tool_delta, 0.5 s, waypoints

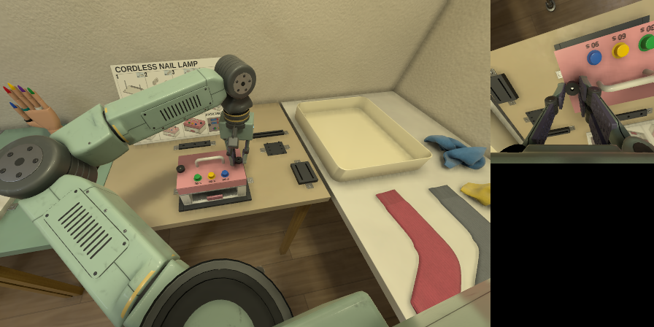R -20 420 397, 1 100 1, -100 1 10, 23. Base. Camera 546, 0 75 66, 100 0 0

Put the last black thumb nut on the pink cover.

R501499499500500512510 B501500500
